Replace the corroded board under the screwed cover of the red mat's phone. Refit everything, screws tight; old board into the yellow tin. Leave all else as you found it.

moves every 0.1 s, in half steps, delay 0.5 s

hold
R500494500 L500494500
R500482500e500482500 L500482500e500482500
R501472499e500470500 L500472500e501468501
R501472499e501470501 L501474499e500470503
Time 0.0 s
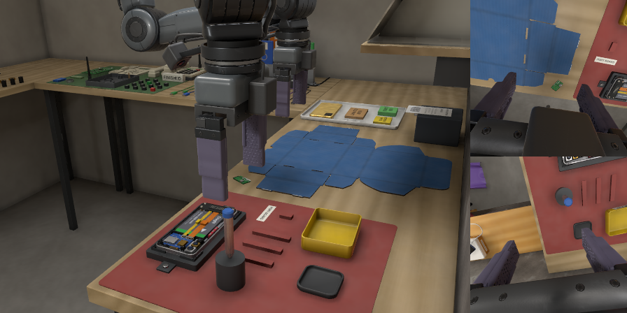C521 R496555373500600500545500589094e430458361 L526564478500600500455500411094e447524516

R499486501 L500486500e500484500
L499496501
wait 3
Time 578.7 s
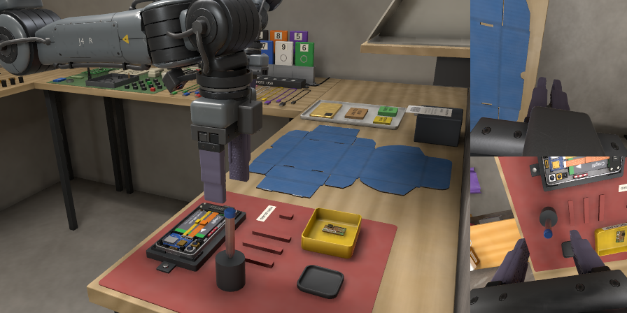C521 R494565388500600500544500590062e416520433 L503576529492599485410500544010e512470605

Re509500511
Re513498513
Re516496510
Re514496506
Re517496506
R500498500500500500532e518496504 L500500500500500500540
R499484499e521494510 L500500500500500500540
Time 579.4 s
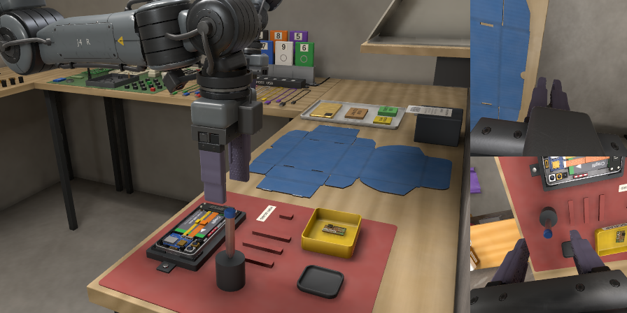C521 R494566388500600500544500590062e417520435 L503576529492599485410500544010e512470605

R494468497e524494515 L500500500500500500540
R496472499e518494513 L500500500500500500540
Re509498506 L500500500500500500540
L500500500500500500540
L500500500500500500540
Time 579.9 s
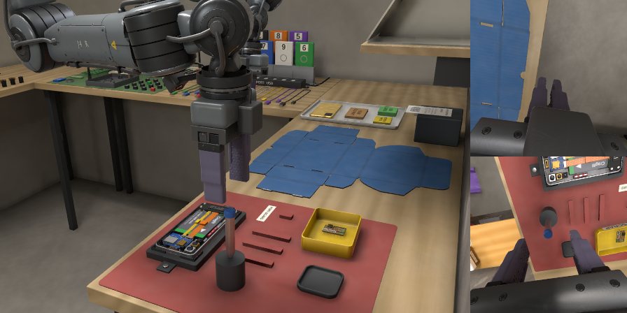C521 R494565388500600500544500590062e421518436 L503576529492599485410500544010e512470605

L500500500500500500532
L500500500
hold
hold
hold
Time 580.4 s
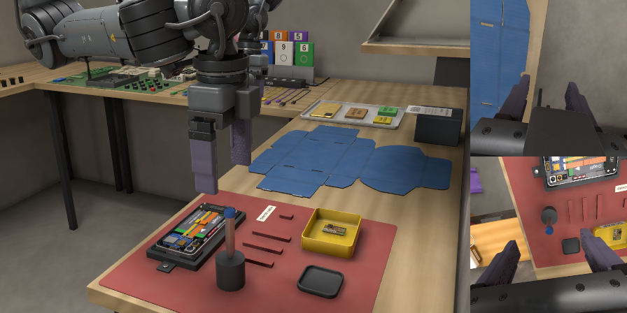C521 R493561388500600500544500590094e425518439 L503576529492599485410500544063e512470605

hold
hold
hold
hold
hold
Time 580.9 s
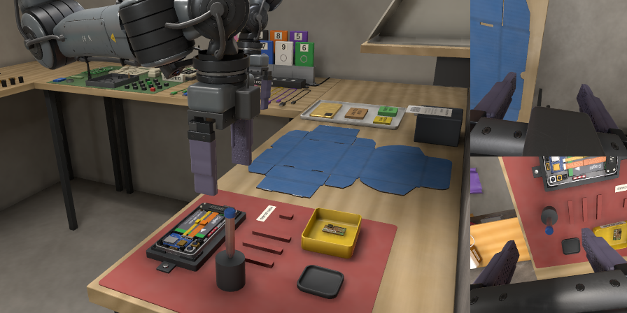C521 R493561388500600500544500590094e425518439 L503576529492599485410500544094e512470605

hold
hold
hold
hold
hold
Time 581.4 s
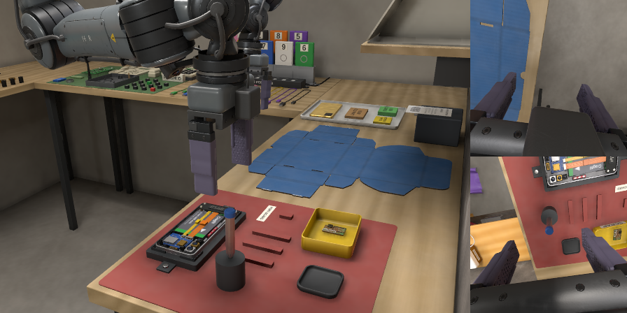C521 R493561388500600500544500590094e425518439 L503576529492599485410500544094e512470605

done
